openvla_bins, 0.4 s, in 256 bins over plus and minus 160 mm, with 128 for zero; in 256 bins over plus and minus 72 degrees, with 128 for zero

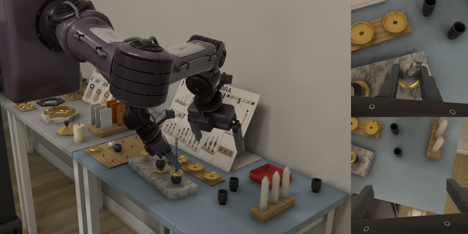R 113 62 1116, 23 72 65, 84 19 -51, 110. L 3 149 1371, 58 71 40, 23 33 -92, 28. Base. Camera 709, 0 -94 -34

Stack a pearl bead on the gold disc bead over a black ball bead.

128 128 128 128 128 128 255 128 134 130 128 128 128 99 128 128 128
